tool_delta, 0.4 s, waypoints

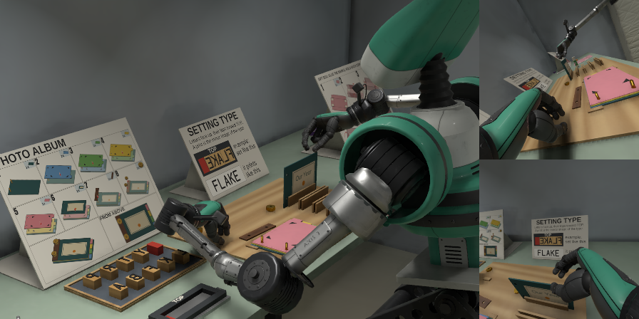R 201 597 1968, -52 70 -50, -76 -9 65, 15, tips 15 32 125, 23 62 126, 6 62 126, -10 40 66, -21 39 59. L -41 716 1624, 33 86 40, -27 49 -83, 12, tips 15 -34 124, 21 -61 126, 4 -61 125, -12 -61 122, -28 -64 109. Base. Camera 1522, 0 31 95, 100 0 0

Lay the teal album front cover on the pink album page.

R482494525500500500499t500500500m500500499r500500500l500501499 L499505507499500500520t497519503i500500500m500500500l500500500
